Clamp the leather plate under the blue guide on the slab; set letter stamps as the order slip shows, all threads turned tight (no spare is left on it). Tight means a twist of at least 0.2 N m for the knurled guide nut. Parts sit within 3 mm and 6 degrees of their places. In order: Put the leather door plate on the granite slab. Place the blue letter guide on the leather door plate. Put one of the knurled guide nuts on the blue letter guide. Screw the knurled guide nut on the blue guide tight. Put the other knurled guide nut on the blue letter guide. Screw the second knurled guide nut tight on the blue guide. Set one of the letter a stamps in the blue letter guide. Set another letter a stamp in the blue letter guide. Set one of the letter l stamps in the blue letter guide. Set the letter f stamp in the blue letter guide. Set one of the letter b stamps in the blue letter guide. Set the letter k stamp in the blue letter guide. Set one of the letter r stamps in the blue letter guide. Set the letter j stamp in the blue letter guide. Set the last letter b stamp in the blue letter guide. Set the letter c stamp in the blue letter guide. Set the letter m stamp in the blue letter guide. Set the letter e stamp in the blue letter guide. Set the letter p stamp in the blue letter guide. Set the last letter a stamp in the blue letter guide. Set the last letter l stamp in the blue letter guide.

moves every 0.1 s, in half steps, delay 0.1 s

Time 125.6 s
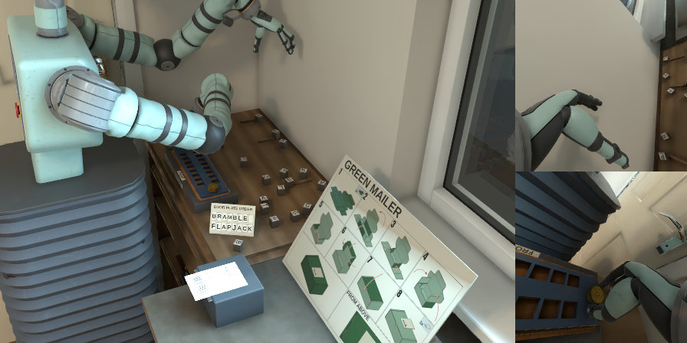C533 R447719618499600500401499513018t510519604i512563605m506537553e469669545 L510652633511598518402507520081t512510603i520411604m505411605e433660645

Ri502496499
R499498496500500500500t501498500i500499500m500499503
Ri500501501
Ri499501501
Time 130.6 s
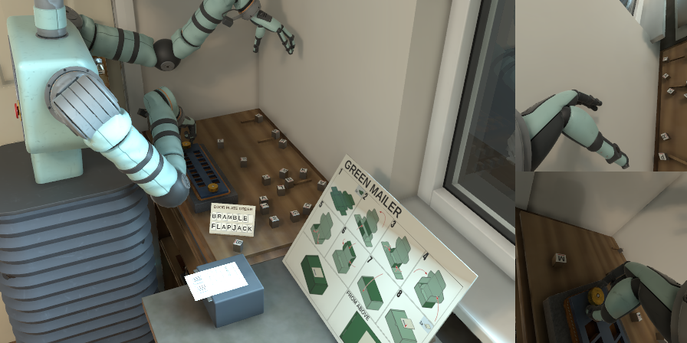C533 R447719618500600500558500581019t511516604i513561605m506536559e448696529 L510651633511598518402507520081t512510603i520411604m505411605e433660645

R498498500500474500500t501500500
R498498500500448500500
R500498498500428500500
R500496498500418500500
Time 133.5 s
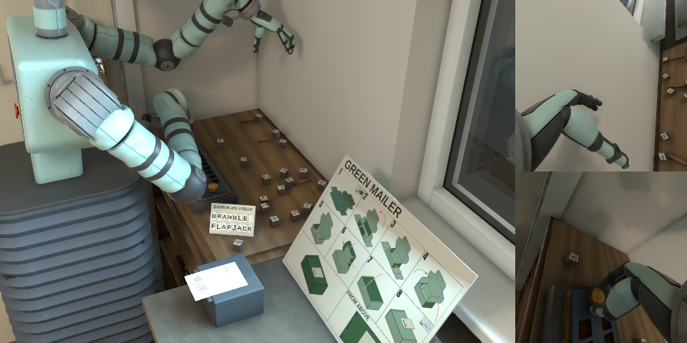C533 R447719618500600500533500594010t507523604i514554604m506537553e459691526 L510651633511598518402507520081t512510603i520411604m505411605e433660645

R500496498500530498500
R500496498500530498500t513533485
R500496498500530500500e473510514
R500496498500520500500
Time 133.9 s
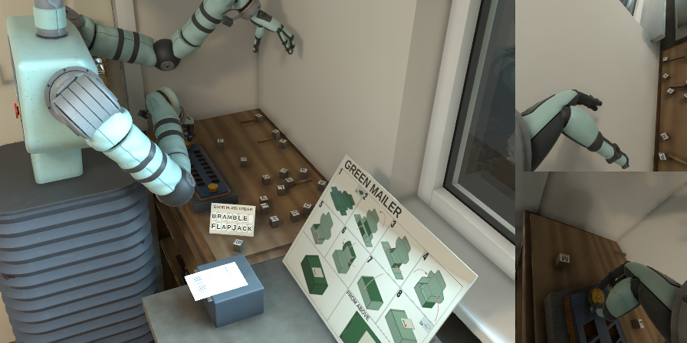C533 R447719618500600500554500584010t507523604i515554604m506537553e452694528 L510651633511598518402507520081t512510603i520411604m505411605e433660645

Rt515533484
hold
hold
Rt515527489i502478491
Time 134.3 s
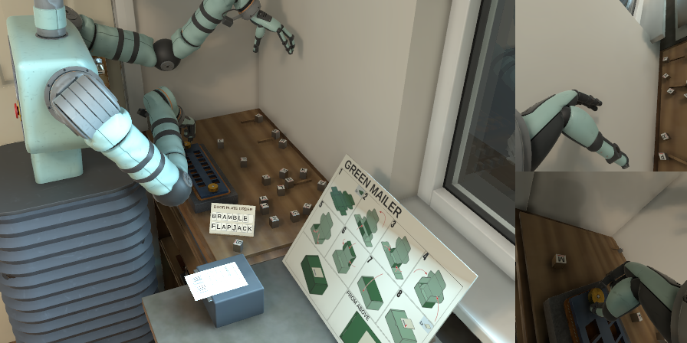C533 R447719618500600500559500581010t507523604i515554604m506537553e450695529 L510651633511598518402507520081t512510603i520411604m505411605e433660645

Rt515521493i500485495
Rt513516496i500489497
Rt511513497i500491498
Rt507511497i500493498
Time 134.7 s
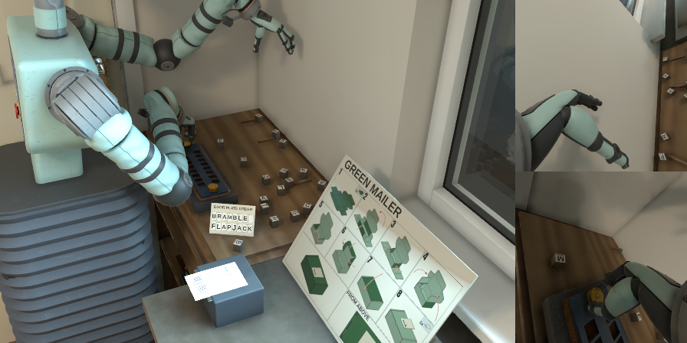C533 R448718618500600500559500581012t512522604i513555605m506537553e450695529 L510651632511598519402507520081t512510603i520411604m505411605e433660645

Rt505509498i500495499
R493498503t504507498i500496499
Rt504507499i501497499m500500501
R498498500t504506499
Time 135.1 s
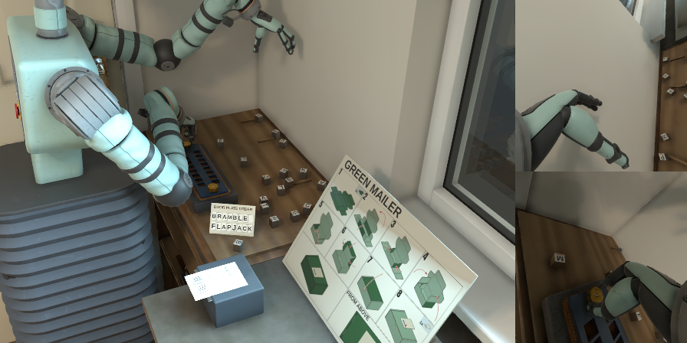C533 R448718618500600500559500581013t512521604i512556605m506537553e450695529 L510651632511598519402507520081t512510603i520411604m505411605e433660645

Rm500500502
hold
hold
R498498500
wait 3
Ri500497500
Rt502503500i500499500
R493496503t500499500i500500499
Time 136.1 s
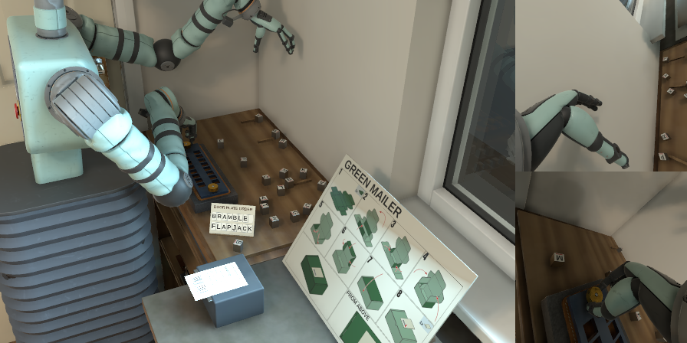C533 R448718618500600500559500581013t512521604i513556605m506537555e450695529 L510651632511598519402507520081t512510603i520411604m505411605e433660645

Ri500501500
R494498501t500499500i500502500
R496498499t501498500i500502500
Rt501497500i500503500
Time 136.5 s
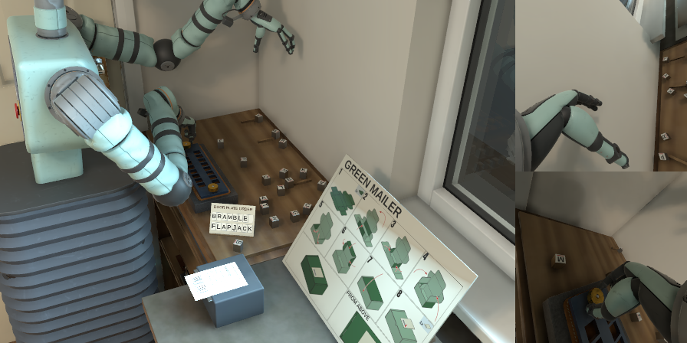C533 R447718618500600500559500581016t512519605i513558605m506537555e449695529 L510652633511598518402507520081t512510603i520411604m505411605e433660645

Ri500502500
Rm500499503
Ri500502501m500500505
Rm499500505
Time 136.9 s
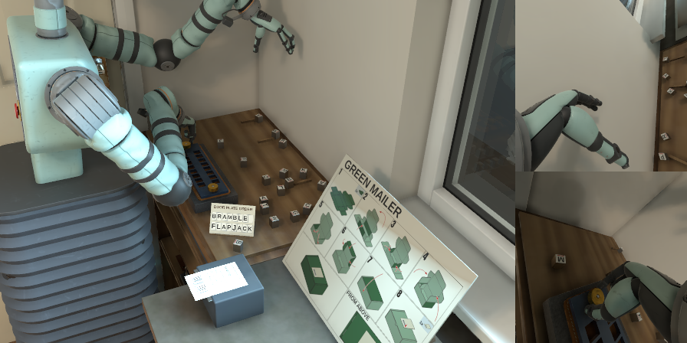C533 R447718618500600500559500581019t513516605i513560605m506537556e449695529 L510652633511598518402507520081t512510603i520411604m505411605e433660645

Rm499500504
Rm500500503
R498492498
R498484498
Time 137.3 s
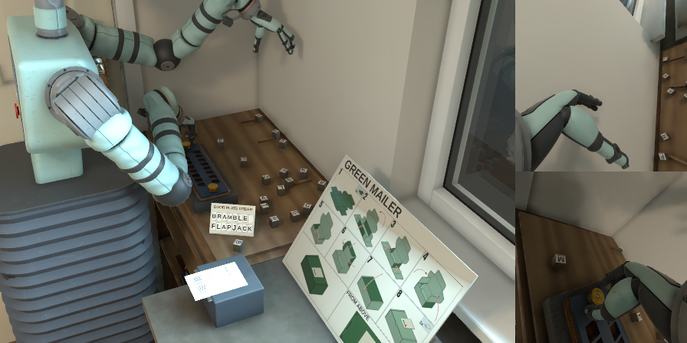C533 R447718618500600500559500581020t513516605i513562606m505537561e450695529 L510651633511598518402507520081t512510603i520411604m505411605e433660645

R498480500
R498476500
R498480498
hold
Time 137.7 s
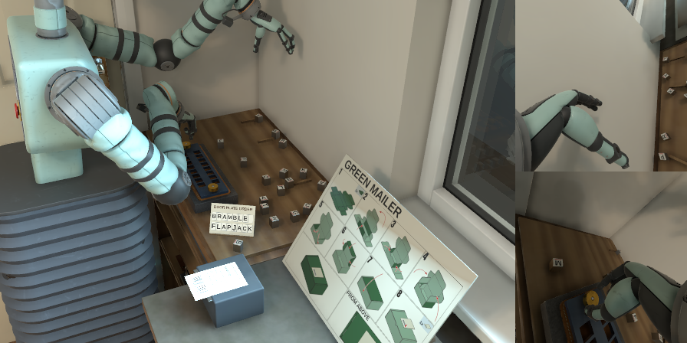C533 R447714618500600500559500581021t513516605i513562606m506537562e449695530 L510651633511598518402507520081t512510603i520411604m505411605e433660645

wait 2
Rt500499500i500502500m500500501
Rt500493501i501509501m499501512
Rt500484501i504518501m498510529
Rt500477499i506523499m499535539
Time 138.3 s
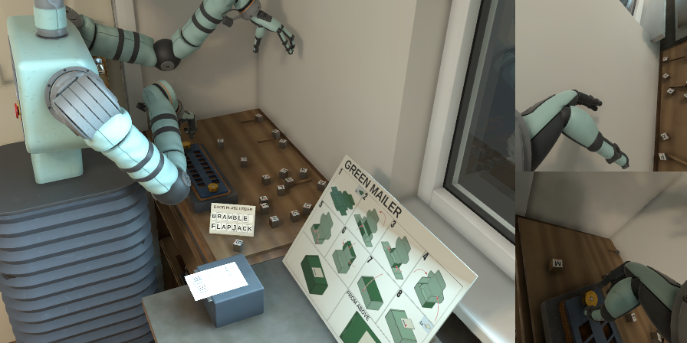C533 R447714618500600500559500581027t512512605i513567607m505537569e449695530 L510652633511598518402507520081t512510603i520411604m505411605e433660645

Rt500480498i505516498m500546530
Ri504510498m502542514
hold
Rm501511499
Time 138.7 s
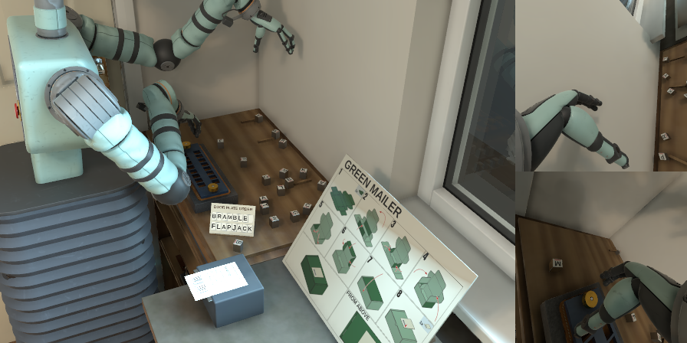C533 R447714618500600500559500581081t512491604i519587605m505583606e449695530 L510651633511598518402507520081t512510603i520411604m505411605e433660645

hold
hold
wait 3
R500496498500498500500t500502500i500499500m500498500
R510498489500486500500t500510501i500494500m500493500
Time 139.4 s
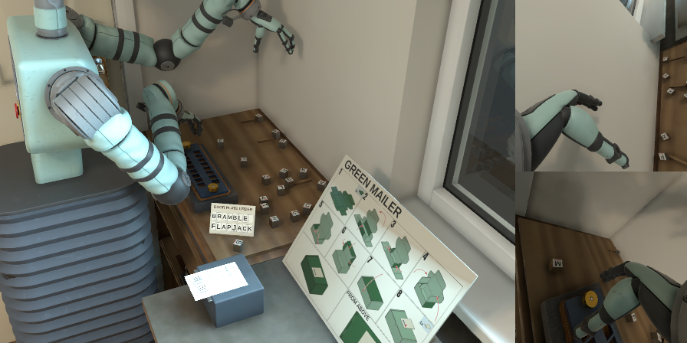C533 R447714618500600500559500581081t512490603i520587605m506590605e449695530 L510651633511598518402507520081t512510603i520411604m505411605e433660645

R522498477500472500500t500516501i500489500m500488500
R537498459500452500500t500515501m500487501
R549500445500436500500t500513500i500490499m500487500
R556500440500428502500t500512500i500489500m500488500
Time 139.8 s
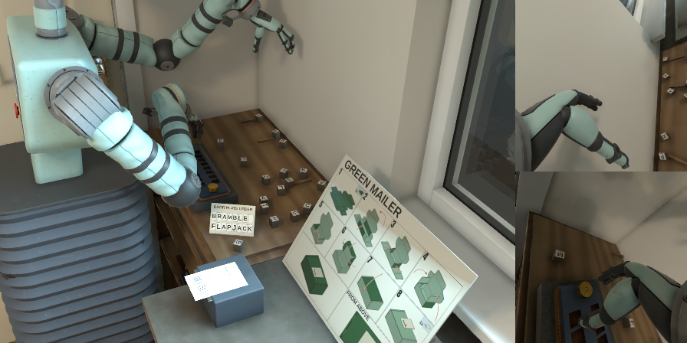C533 R452714613500600500540500592061t513504605i520576605m506579605e458692523 L510651633511598518402507520081t512510603i520411604m505411605e433660645

R558500438500424502500t500511500i500488500m500488500
R558498438500424500500t500504500i500493500m500489500
R558498440500424500500t500503500i500495500m500495500
R558500440500424502500t500499500i500499500m500500499e536454467
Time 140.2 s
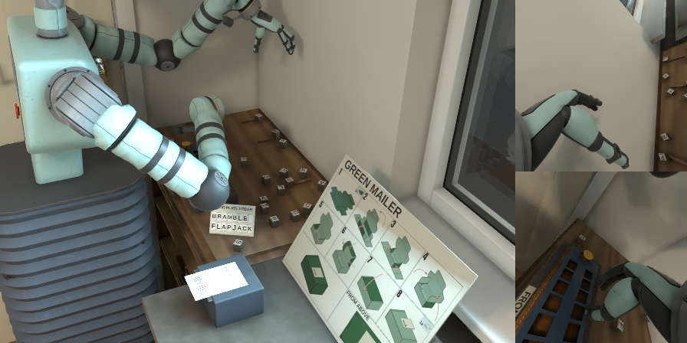C533 R465715600501600500485500599036t512516605i520564605m505564605e474680506 L511652632511598519402507520081t512510603i520411604m505411605e433660645

R558500440500424502500t500505499i500497499m500499499e525466484
R558498440500424502500t500501500i500498500m500498500e520468499
R558498440500424502500t500503499m500499500
R556500440498424500500t501509499i500496500m500496500
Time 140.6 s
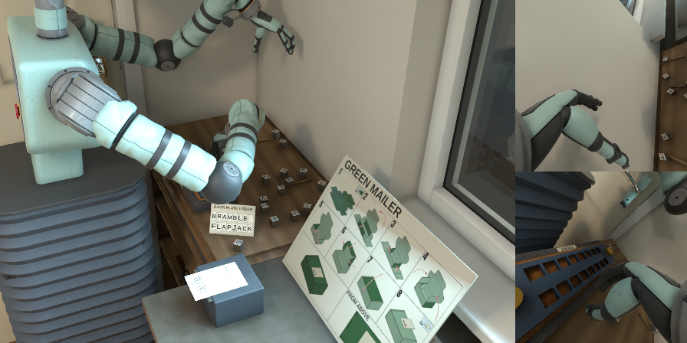C533 R478715587500600500434500575031t513518604i520561605m505562604e481671501 L510651632511598519402507520081t512510603i520411604m505411605e433660645

R556502440498424500500t500501500i500499500m500500501
R556502440498422500500t501506499i500497499m500497499
R556504440498422500500t500495501i500502501m500501501
R556510442498426500500i500502500m500501500
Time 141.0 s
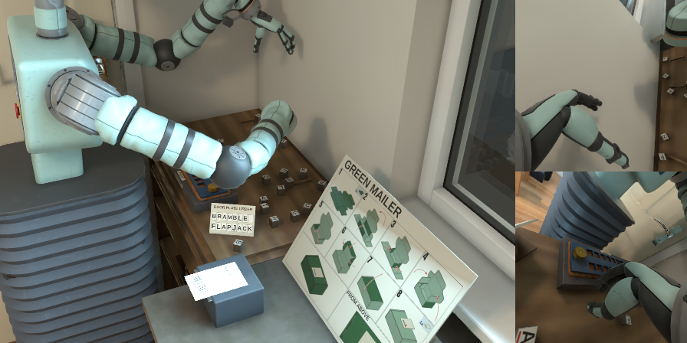C533 R491716574500600500404500527025t513522604i520559605m505560605e485664505 L510652632511598519402507520081t512510603i520411604m505411605e433660645

R551516445498430500500
R539518456498444498500
R527516470498460498500
R513510484498478500500
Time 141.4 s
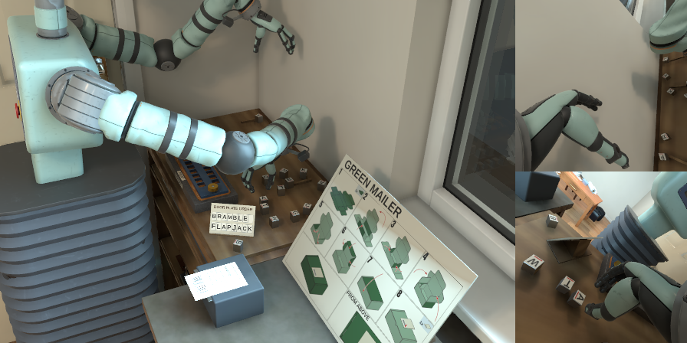C533 R502720563499600500403500477030t513518605i520560605m506561605e487661512 L510652632511598519402507520081t512510603i520411604m505411605e433660645

R501502494
hold
hold
hold
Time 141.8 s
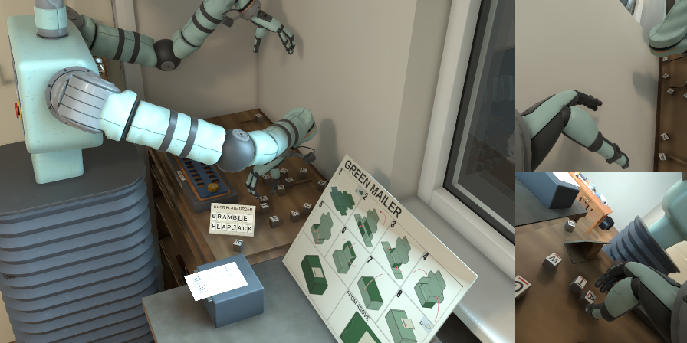C533 R504722561499600500405499468030t513518605i520561605m506561605e486661514 L510651632511598519402507520081t512510603i520411604m505411605e433660645

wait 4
R496496501
hold
hold
hold
R496506497500500498500t500506500i500496500m500495500
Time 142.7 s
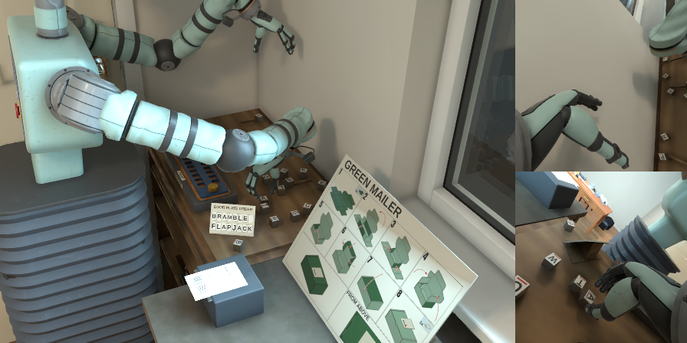C533 R504721561500600499405499468030t513518605i520561605m506561605e486661514 L510651632511598519402507520081t512510603i520411604m505411605e433660645

R496514497502502498500
R496518497t500506500
R496516497t500505500i500496500m500495500
R496508499t500504500
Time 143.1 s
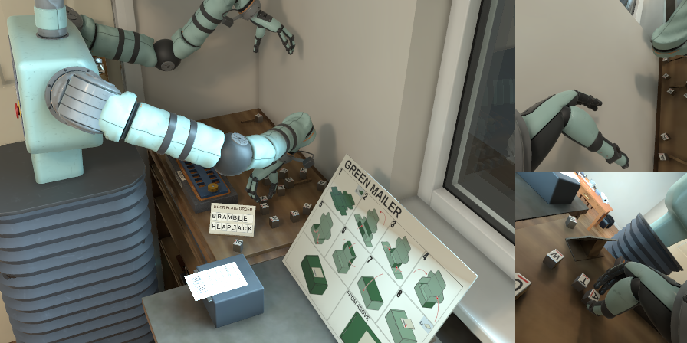C533 R504725561500600500405500469020t513524605i520557605m505556605e485663514 L510651632511598519402507520081t512510603i520411604m505411605e433660645

Rt500505500i500496500m500495500
Rt499500500i500496501m500501500
Rt500504499i500499500m500498499
Rt500511497i499498499m500496498
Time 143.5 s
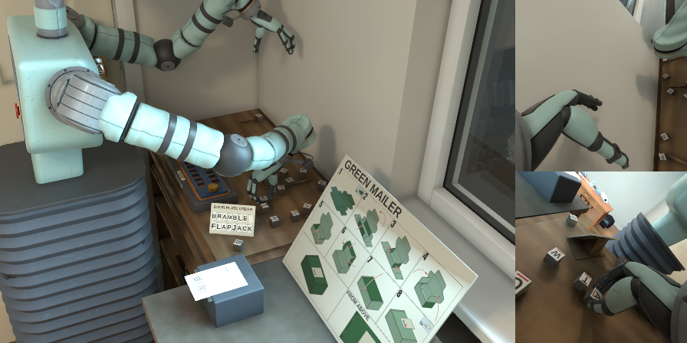C533 R504726561500600500405500469017t513524605i520554606m506554605e485664514 L510651632511598519402507520081t512510603i520411604m505411605e433660645

Rt501517494i499495497m499492497
R498498500t501517494i499493498m499492497
Ri499492498m499491497
R498494500
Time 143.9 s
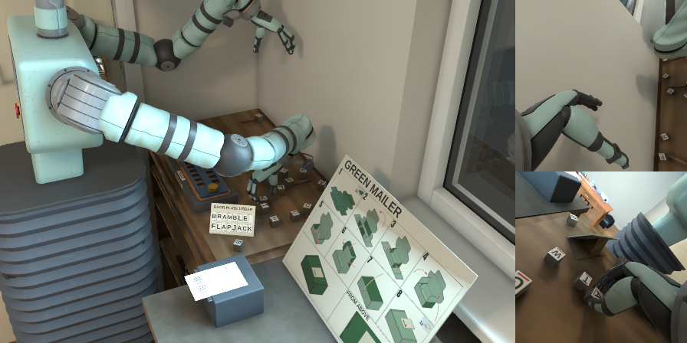C533 R504726561500600500405500469014t513527604i520554605m505554605e485664514 L510652632511598519402507520081t512510603i520411604m505411605e433660645

R498476500
R496458501500502498500
R484452510500512500500
R472454522500524500500
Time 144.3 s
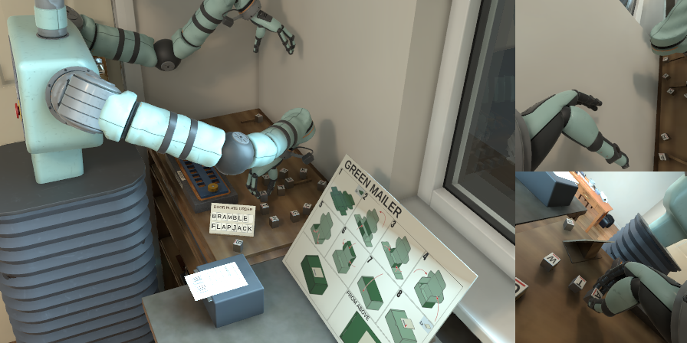C533 R503721561501600501404501471014t513527604i520554605m505553605e486662512 L510652632511598519402507520081t512510603i520411604m505411605e433660645

R453466541500544500500
R436478559500560500500
R427482567502570500500
R424484569502574500500
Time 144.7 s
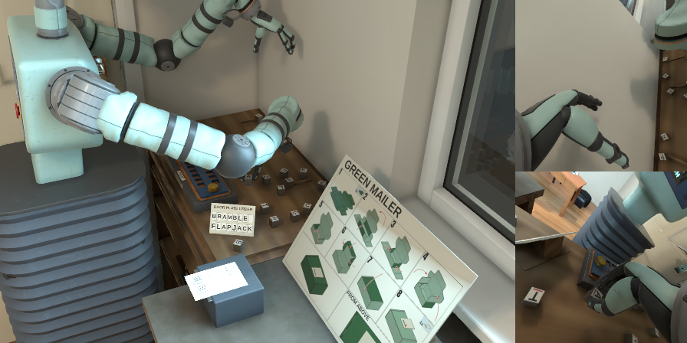C533 R492714572502600500400502507014t513527604i520554605m505553605e487661508 L510652632511598519402507520081t512510603i520411604m505411605e433660645

R422486569502576502500
R422490571502576502500e479540491
R422494571502574500500
R424496571504572501500
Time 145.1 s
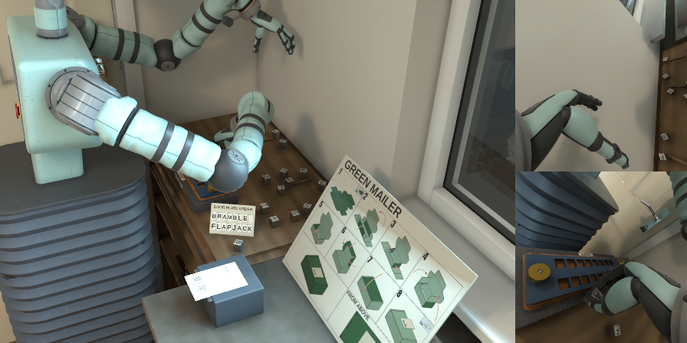C533 R475712587501600499420502559014t513527604i520554605m505553605e483667504 L510652632511598519402507520081t512510603i520411604m505411605e433660645

R429496564504566501500
R439498553502558500500
R460506536502538500500
R479514519502518500500
